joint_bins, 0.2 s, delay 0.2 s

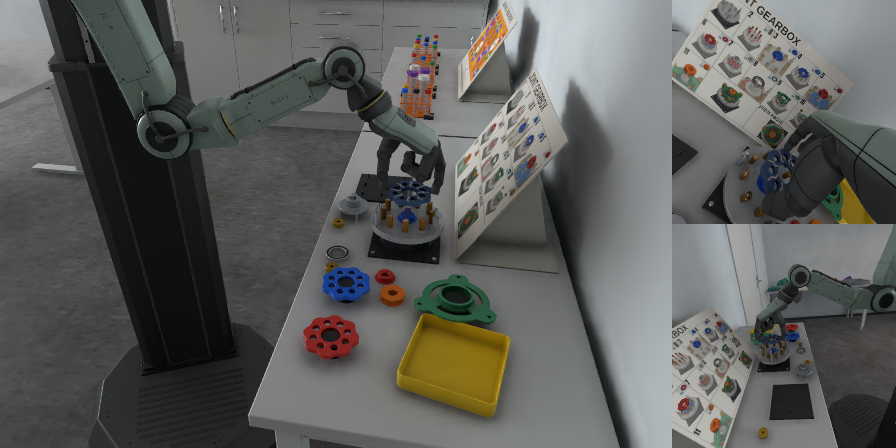R joints -73 8 108 -5 -79 7, 241 519 130, 0 0 -100, 43 90 0, 53, tips 20 7 149, 20 105 150, 8 54 76, -14 51 68. Torso joints 730. Base. Camera 1046 167 603, -81 20 -54, 25 97 -2

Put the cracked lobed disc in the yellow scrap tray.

152 135 118 148 130 97 84 128 128 128 128 128 128 128 128 128 128 128 128 128 128 128 128
